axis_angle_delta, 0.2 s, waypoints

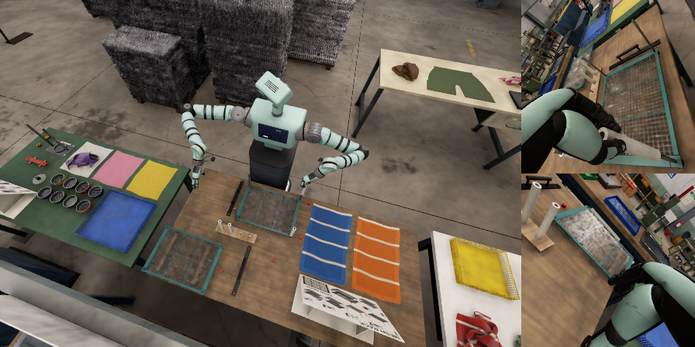R 477 -332 1016, 0 0 -100, 100 0 0, 81, tips 13 -10 103, 18 89 104, 3 90 105. L 303 276 1032, 1 2 -100, -59 81 1, 9, tips 13 -28 104, 18 -48 105, 2 -51 105. Base. Camera 976 190 2125, -51 -15 -85, -31 95 2

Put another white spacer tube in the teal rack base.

right position: 0.0 -0.1 0.0
left position: 0.0 0.0 -6.5; rotation: -0.71 0.70 0.11 0.3; gripper: 0.0; thumb: 0.0 -1.3 -0.4; index: 0.0 0.6 -0.3; middle: 0.2 0.7 -0.3
base: 0.0 -0.1 0.0
